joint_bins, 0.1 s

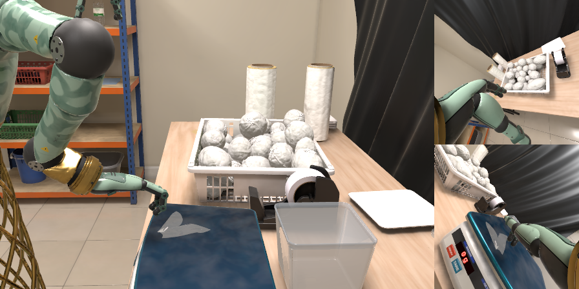R joints 61 89 27 134 -45 84 -39, 196 -345 146, 23 -16 -96, 85 -46 27, 0, tips 54 80 67, 19 67 88, 4 70 93. L joints 145 2 84 96 108 83 -88, 325 -56 486, 0 0 -100, -100 0 0, 81, tips 13 10 103, 18 -89 104, 3 -89 105. Torso joints 804. Camera -183 -879 502, 70 64 -32, 68 -73 1

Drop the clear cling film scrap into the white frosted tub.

133 136 135 131 138 117 120 0 128 128 128 128 128 128 128 128 128 128 128 128 128 128 128 128 255 128 128 128 128 128 128 128 128 128 128
